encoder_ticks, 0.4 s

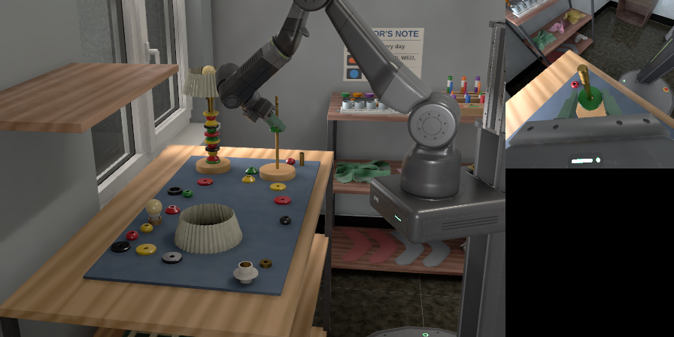R joints 34 51 81 -36 81 -37, 346 -417 174, -67 -23 -70, -33 94 0, 44. Torso joints 454. Base. Camera 838 1338 699, -22 -91 -34, -97 24 -2
2440,2632,2967,1644,2967,1625,44,454,0,0,2048

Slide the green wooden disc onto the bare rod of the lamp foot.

2441,2736,2975,1630,2873,1691,40,454,0,0,2048
